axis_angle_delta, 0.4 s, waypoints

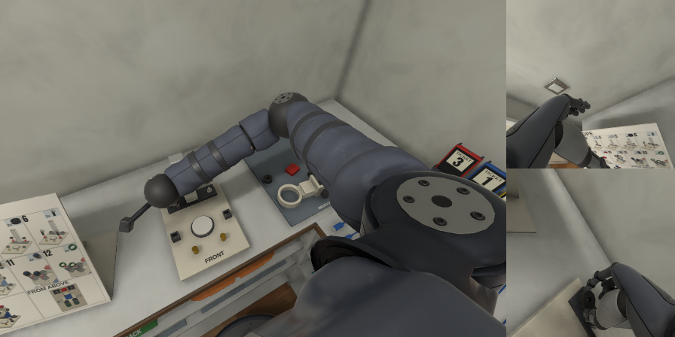R 545 -93 49, 2 -21 -98, 99 12 0, 12, tips 7 28 124, 23 66 126, 7 45 70, -10 41 63, -22 40 56. L 550 200 443, 0 0 -100, -100 0 0, 96, tips 15 12 123, 21 -106 124, 4 -106 125, -13 -107 122, -28 -104 102. Base. Head -40 50. Camera 109 -49 644, 49 -41 -77, -64 -76 0

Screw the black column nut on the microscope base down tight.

right position: 0.0 0.0 0.0; rotation: -0.48 0.26 -0.83 0.1; gripper: 0.0; thumb: 1.0 -0.1 -0.1; index: -0.9 0.2 -0.1; middle: 0.0 0.0 0.0; ring: 0.0 0.0 0.0; little: 0.0 0.0 0.0
left position: 0.0 0.0 0.0
base: 0.0 0.0 0.0
head: 0.1 -0.2
